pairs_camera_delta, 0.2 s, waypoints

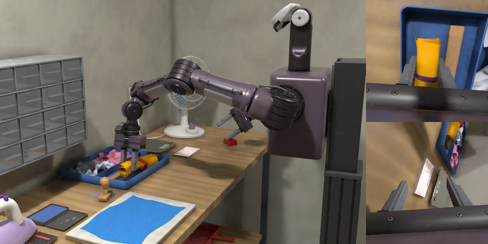R 176 39 1830, -82 56 -14, -48 -80 -36, 66. L -200 165 1551, -7 99 9, -90 -10 43, 31. Base. Camera 1405, -1 -97 -24

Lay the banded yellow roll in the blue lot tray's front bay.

R: position x=-1 y=+0 z=+0 | L: position x=-1 y=+10 z=+2 rotation rx=-0.2 ry=+0.6 rz=+0.2 grip=-5 | base forward=+0 left=+0 turn_left=+0.0
